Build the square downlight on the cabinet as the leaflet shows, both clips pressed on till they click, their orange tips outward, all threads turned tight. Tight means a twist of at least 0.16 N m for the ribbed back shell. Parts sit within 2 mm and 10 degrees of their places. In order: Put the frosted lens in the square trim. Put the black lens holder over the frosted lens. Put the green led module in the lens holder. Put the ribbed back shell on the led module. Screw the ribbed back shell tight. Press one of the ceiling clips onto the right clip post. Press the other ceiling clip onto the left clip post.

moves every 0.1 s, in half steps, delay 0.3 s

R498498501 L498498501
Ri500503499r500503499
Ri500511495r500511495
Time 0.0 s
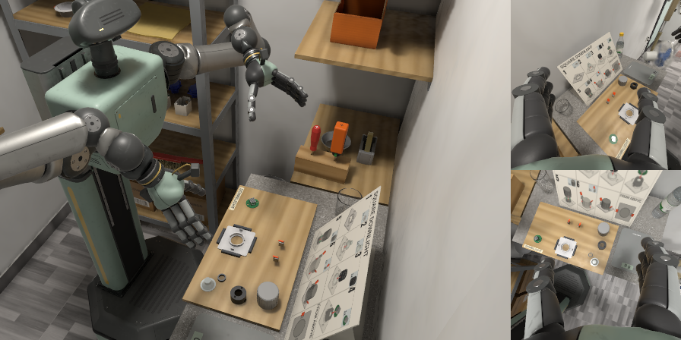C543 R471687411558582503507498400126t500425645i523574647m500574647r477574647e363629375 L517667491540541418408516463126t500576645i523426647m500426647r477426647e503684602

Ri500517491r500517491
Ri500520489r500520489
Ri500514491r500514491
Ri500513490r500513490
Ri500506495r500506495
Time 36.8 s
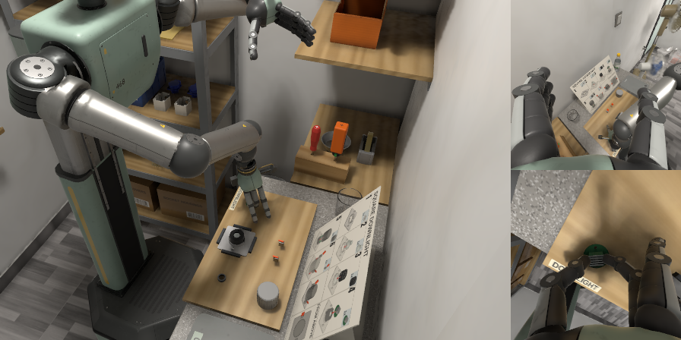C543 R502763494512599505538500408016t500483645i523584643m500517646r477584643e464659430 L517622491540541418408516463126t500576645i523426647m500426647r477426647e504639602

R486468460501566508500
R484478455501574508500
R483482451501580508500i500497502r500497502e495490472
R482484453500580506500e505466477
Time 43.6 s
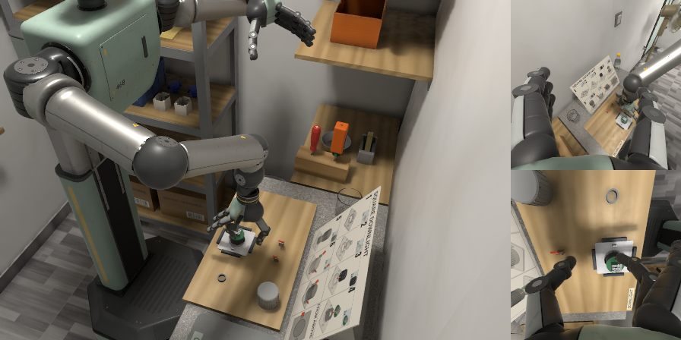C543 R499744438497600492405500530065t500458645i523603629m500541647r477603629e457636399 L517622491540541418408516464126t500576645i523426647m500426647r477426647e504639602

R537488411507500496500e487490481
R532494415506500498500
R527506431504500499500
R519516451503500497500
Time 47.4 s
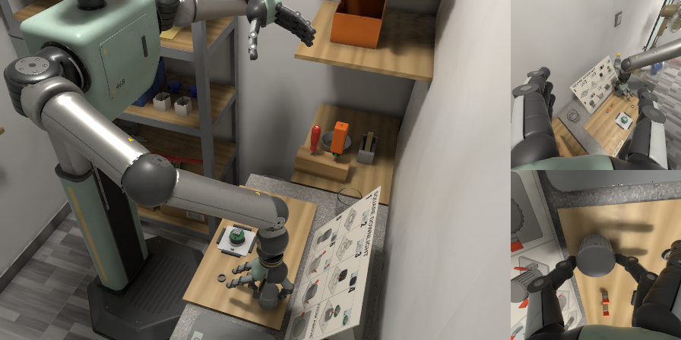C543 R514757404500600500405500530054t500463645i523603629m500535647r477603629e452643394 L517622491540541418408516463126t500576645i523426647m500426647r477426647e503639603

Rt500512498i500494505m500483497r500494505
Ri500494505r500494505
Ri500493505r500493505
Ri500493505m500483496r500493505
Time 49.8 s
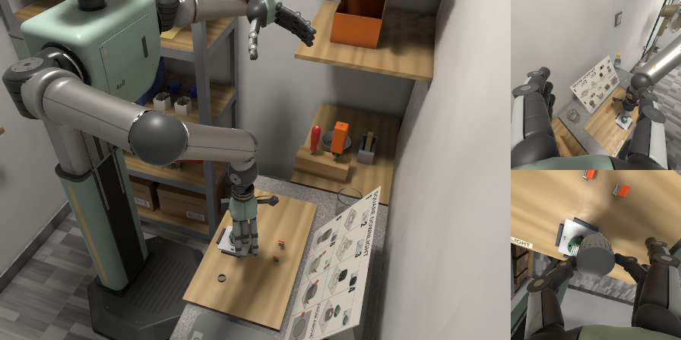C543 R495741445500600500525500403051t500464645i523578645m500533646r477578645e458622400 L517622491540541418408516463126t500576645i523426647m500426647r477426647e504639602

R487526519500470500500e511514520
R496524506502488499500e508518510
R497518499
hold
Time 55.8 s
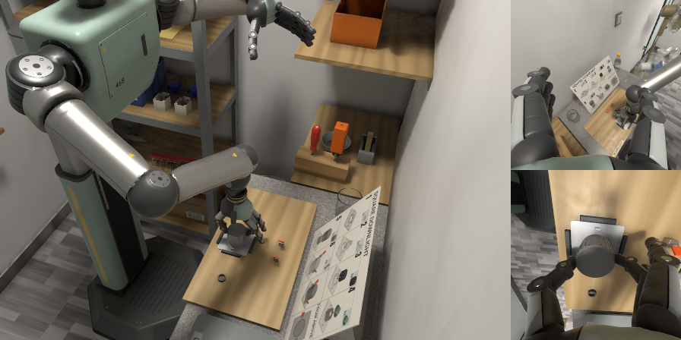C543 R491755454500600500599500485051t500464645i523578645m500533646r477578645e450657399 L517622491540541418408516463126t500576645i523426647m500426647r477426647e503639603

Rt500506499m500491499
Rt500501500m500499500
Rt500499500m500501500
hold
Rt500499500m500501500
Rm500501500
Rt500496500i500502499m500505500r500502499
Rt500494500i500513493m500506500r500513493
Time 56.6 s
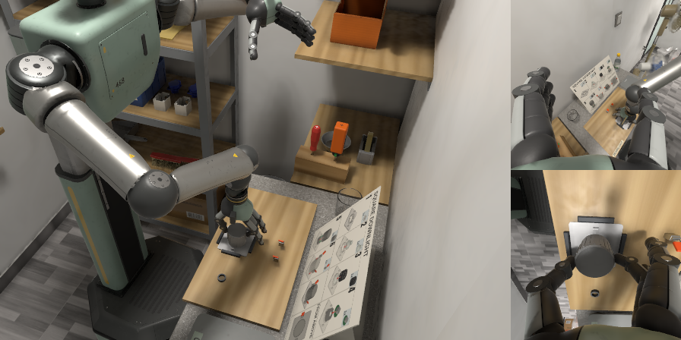C543 R491756454500600500598500481055t500461645i523578645m500534646r477578645e450658399 L517622491540541418408516463126t500576645i523426647m500426647r477426647e503639603

Ri500516491r500516491
Rt500498500i500515491r500515491
Ri500512491r500512491
Rt500501500i500509493r500509493
R497498499500486500500i500507494r500507494
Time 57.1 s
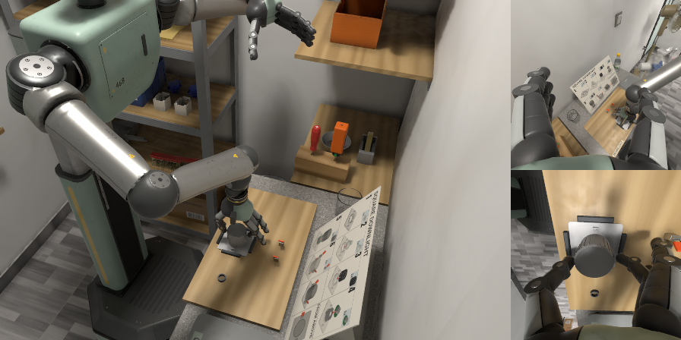C543 R491756454500600500598500481064t500457645i523588640m500539646r477588640e450658399 L517622491540541418408516463126t500576645i523426647m500426647r477426647e503639603

R497496499500462500500
R498496501500436500500
R498496501500412500500i500503497r500503497e514472504
R498498501500400500500
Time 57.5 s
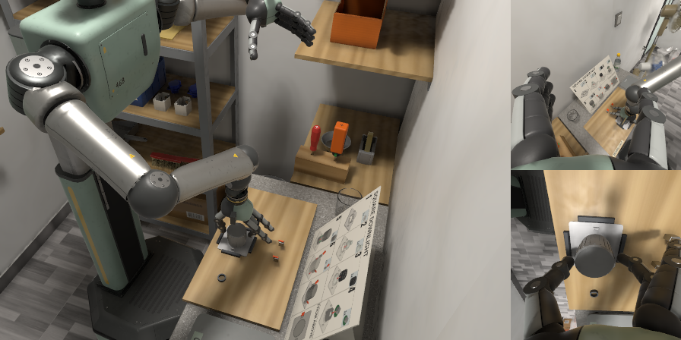C543 R491756454500600500599500485066t500457645i523601631m500540646r477601631e450658400 L517622491540541418408516463126t500576645i523426647m500426647r477426647e503639603

R500496500501396497500
R496498499502396499500
R496498499500394500500e515470507
R498498501500392500500
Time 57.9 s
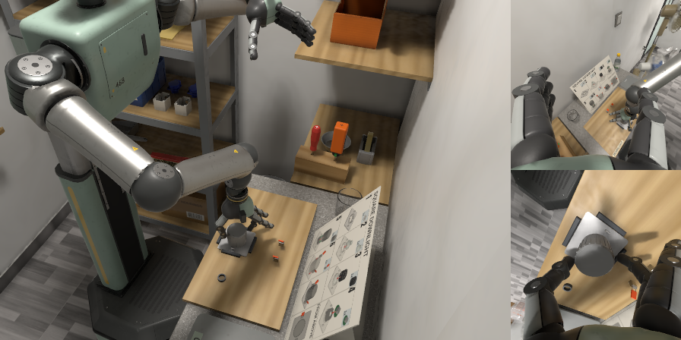C543 R491755455500600499590501544066t500457645i523600632m500540646r477600631e453653400 L517622491540541418408516463126t500576645i523426647m500426647r477426647e503638603

R498498501500396500500
R496498499502396499500e514470510
R496498501502394499500
R497498499500394500500
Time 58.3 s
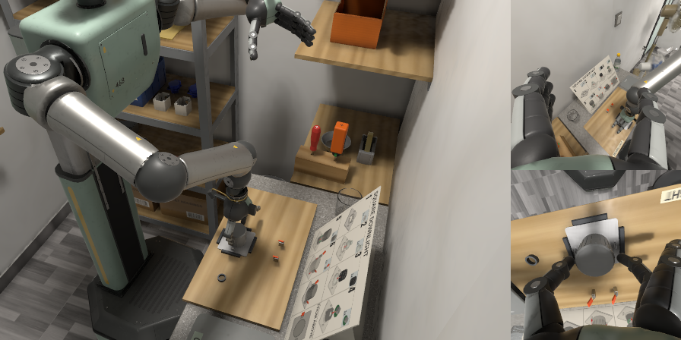C543 R491755455500600500531501595066t500457645i523600631m500540646r477601631e456647401 L517622491540541418408516463126t500576645i523426647m500426647r477426647e503639603

R496500499500394500500e517466518
R496498499502396499500
R496498499502394499500e507484508
R497498499502394499500e504492505
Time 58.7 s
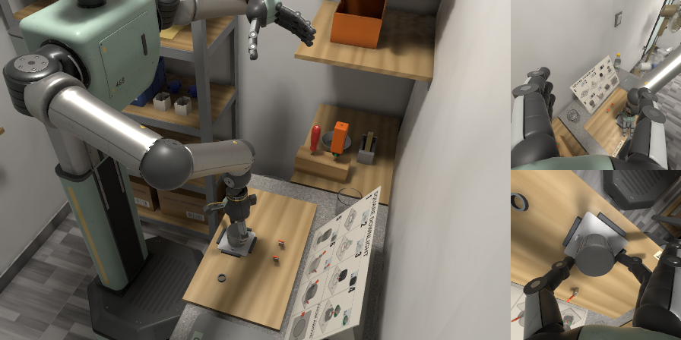C543 R491755455499600499454500589065t500457645i523600631m500540646r477601631e459640404 L517622491540541418408516463126t500576645i523426647m500426647r477426647e503638603

R495500498502394499500e500502500
R497498499501394497500e500502500
R497498499499396498500e501502502
R497498499500394500500e501502502
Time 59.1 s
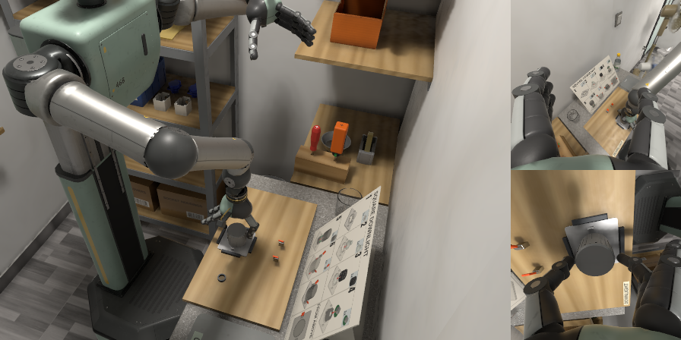C543 R491755455499600500405499530065t500457645i523600631m500540646r477601631e461635406 L517622491540541418408516463126t500576645i523426647m500426647r477426647e503639603

R497500499502394499500e500498500
R497500497502394499500e500500500
R497498499501396497500e500502500
R497498499499396498500e501504502
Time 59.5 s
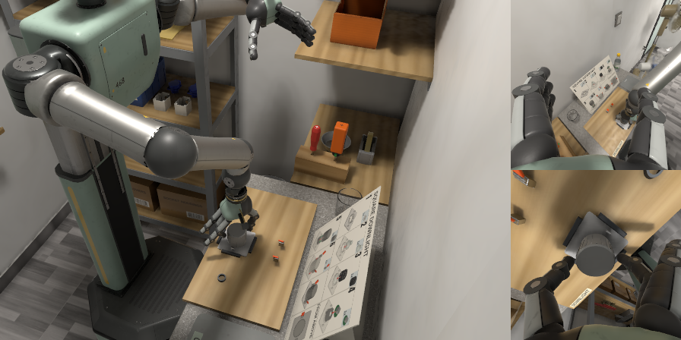C543 R491755455499600500411499454065t500457645i523600631m500540646r477601631e461636406 L517622491540541418408516463126t500576645i523426647m500426647r477426647e503639603

R499498498500392500500e501502502
R497498499502396499500e504498505
R497498499502398499500
R499498498500410500500
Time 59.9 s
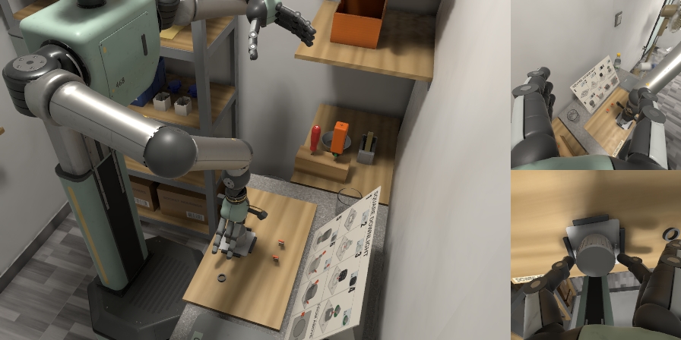C543 R491755454500600500472500404065t500457645i523600631m500540646r477601631e461635406 L517622491540541418408516463126t500576645i523426647m500426647r477426647e503638603

R499498498500426500500
R497498499502450499500
R497498497502470499500
R497498499500486500500
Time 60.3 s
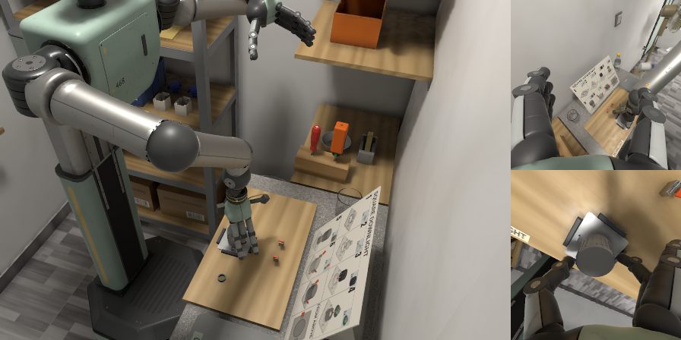C543 R491755454499600500544500410065t500457645i523600631m500540646r477601631e462632408 L517622491540541418408516463126t500576645i523426647m500426647r477426647e503639603

hold
hold
hold
Rt500502500i500502498m500498501r500502498
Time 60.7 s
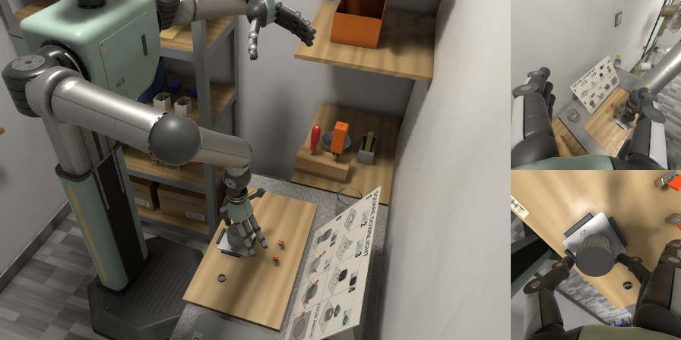C543 R491755454499600500566500425065t500457645i523600631m500540646r477601631e463630409 L517622491540541418408516463126t500576645i523426647m500426647r477426647e503639603

Rt500505500m500495501
Rm500495500
Rt500505500m500495500
Rt500505500m500495500
Rt500505500m500495500
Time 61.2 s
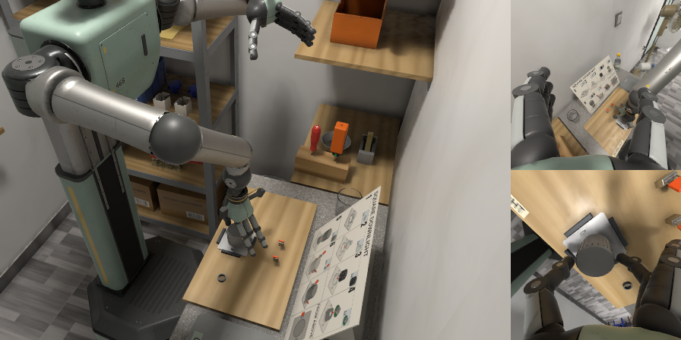C543 R491755454499600500566500425063t500458645i523600632m500539647r477600631e463630409 L517622491540541418408516463126t500576645i523426647m500426647r477426647e503639603

Rt500501500m500499500
Rt500504499i500502498m500493498r500502498
Rt500508498i500499501m500486497r500499501
Rt500511498i500495504m500482496r500495504
R496500499500504500500i500493505r500493505
R496500499500526500500t500512498i500493505m500483496r500493505
R496500499500552500500i500493505r500493505
R496500499500578500500i500493504r500493504
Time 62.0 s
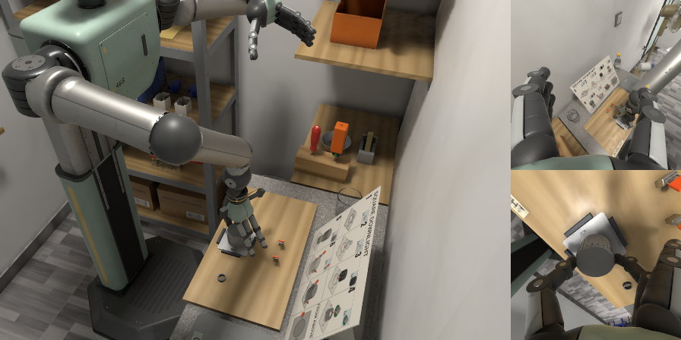C543 R491755454499600500566500425052t500463645i523598633m500533646r477598633e463630409 L517622491540541418408516463126t500576645i523426647m500426647r477426647e503639603

R497502499499596498500i500493504r500493504
R497502499500604500500
R497500499500604500500i500495503r500494503
R498502501498606501500i500495503r500494503
